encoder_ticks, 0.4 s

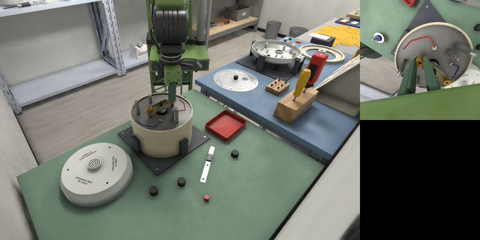R joints 1 28 115 0 37 -94, 734 -7 152, 0 0 -100, 100 7 0, 17. Torso joints 568. Base. Camera 1347 -15 585, -75 4 -66, 5 100 0
2055,2362,3360,2045,2472,975,17,568,0,0,2048

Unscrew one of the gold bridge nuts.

2055,2362,3361,2052,2471,538,0,568,0,0,2048
